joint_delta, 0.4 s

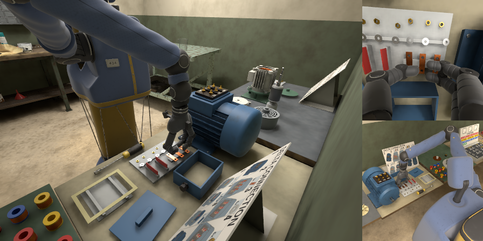R joints 117 19 -125 110 -58 16 80, 706 -36 45, -1 0 -100, -12 99 0, 14, tips 0 -19 159, 15 18 160, -15 18 160. Torso joints 507. Camera 1155 -418 534, -65 57 -51, 65 76 2

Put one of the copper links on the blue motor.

R491499498499502491500501t500500500i500501500m500501500
